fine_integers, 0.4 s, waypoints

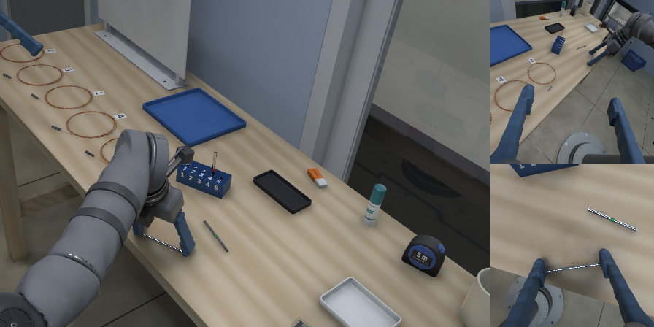R 608 -60 18, 25 24 -94, 68 -73 0, 90. L 399 311 220, 54 -62 -57, -63 -75 21, 124. Camera 367 -788 770, 38 71 -59, 92 -38 13
60832,-6045,1820,-27616,-10941,-4930,8997,39930,31067,22036,23121,-7026,10783,12400

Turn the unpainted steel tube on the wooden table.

60806,-6222,1569,-29412,-6727,-5189,8701,39958,31067,22025,23122,-7025,10780,12400
